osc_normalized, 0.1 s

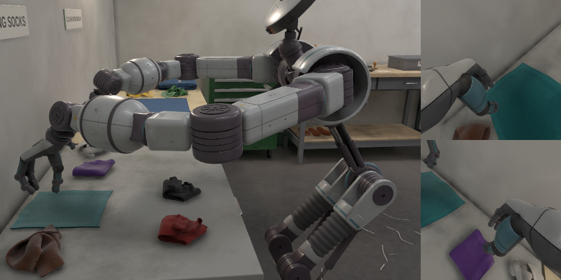R 893 -153 924, -1 0 -100, 98 19 -1, 48, tips 22 24 153, 30 92 154, 6 92 154. L 940 198 904, -1 0 -100, -97 23 1, 46, tips 21 -25 153, 30 -91 155, 6 -91 155. Base. Camera 586 1332 1394, -12 -95 -30, -99 12 1

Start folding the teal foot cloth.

[0.054, 0.119, -0.025, 0.002, -0.005, -0.036, 0.19, 0.000, 0.000, 0.000, 0.000, 0.000, 0.000, 0.000, 0.000, 0.000, 0.028, 0.025, -0.016, -0.001, -0.012, 0.023, 0.22, 0.000, 0.000, 0.000, 0.000, 0.000, 0.000, 0.000, 0.000, 0.000, 0.000, 0.000, 0.000]
